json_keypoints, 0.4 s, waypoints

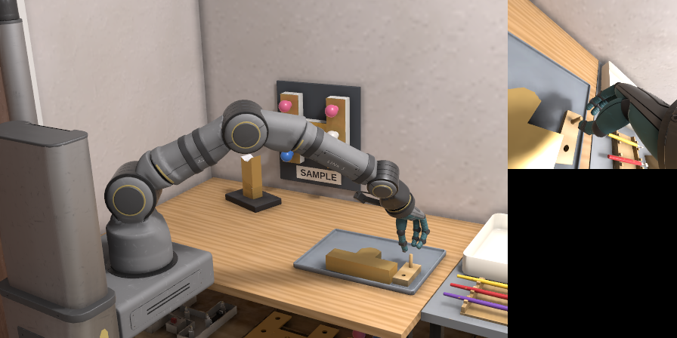R 488 -416 78, 0 0 -100, 95 -30 0, 22, tips 13 22 104, 18 57 106, 3 57 106. Base. Camera -860 -980 759, 76 56 -32, 58 -81 -5
{"arm": {"points": [487.3, -416.5, 198.0, 467.3, -409.5, 78.0, 507.8, -422.4, 78.0], "thumb": [13.1, 21.9, 104.5], "index": [17.8, 56.8, 105.9], "middle": [3.2, 57.0, 105.6]}, "base": [0.0, 0.0, 0.000]}

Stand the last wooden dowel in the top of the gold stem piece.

{"arm": {"points": [488.6, -414.8, 187.4, 469.9, -408.5, 67.4, 507.7, -420.5, 67.5], "thumb": [13.1, 23.9, 104.0], "index": [17.8, 53.4, 105.4], "middle": [3.3, 54.9, 105.6]}, "base": [0.1, 0.0, 0.000]}
